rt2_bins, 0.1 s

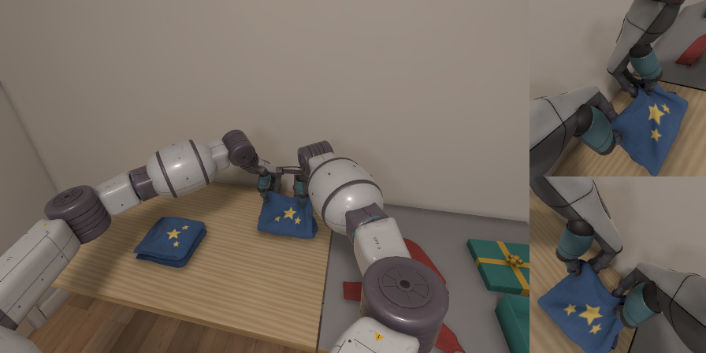R 1006 -56 97, -8 -3 -100, 91 40 -8, 0, tips 22 55 150, 36 71 155, 6 68 152. L 989 62 97, -8 2 -100, -95 30 8, 3, tips 22 -49 151, 28 -73 153, 6 -71 153. Camera 226 -302 752, 75 37 -56, 42 -91 -4

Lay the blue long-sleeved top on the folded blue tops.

0 124 128 132 128 128 128 255 128 128 128 128 128 128 128 128 128 124 127 132 128 128 128 255 128 128 128 128 128 128 128 128 128
